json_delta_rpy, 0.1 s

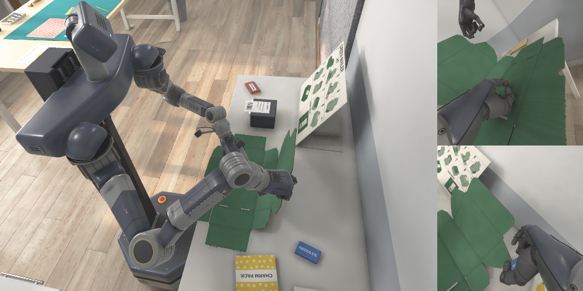R 593 -145 201, 1 13 -99, 92 39 5, 23, tips 17 21 107, 17 73 108, 6 44 74, -10 39 64, -22 39 59. L 412 80 -11, 19 -25 -95, -60 73 -31, 0, tips 33 -78 95, 30 -110 121, 6 -40 64, -10 -37 59, -22 -37 55. Base. Camera 592 -654 973, -20 64 -74, 97 21 -8

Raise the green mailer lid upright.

{"right": {"position": {"x": 0.7, "y": -8.6, "z": -2.4}, "rotation": {"roll": -0.4, "pitch": -1.2, "yaw": 5.4}, "grip": 0.24}}
